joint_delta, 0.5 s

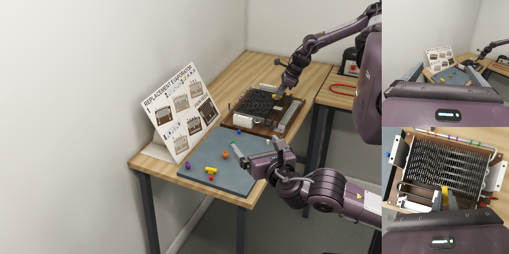R joints 76 112 -105 111 -37 -3 -94, 353 -530 108, 43 0 -90, -1 -100 0, 13. L joints -19 59 38 114 -53 44 -124, 456 273 404, 44 -90 -7, -90 -44 -2, 110. Torso joints 881. Base. Camera 467 1142 1045, 15 -82 -56, -99 -15 -5

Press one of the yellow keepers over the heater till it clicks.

R511540452429536500571487 L500501498499501500499500 T501 B500500500
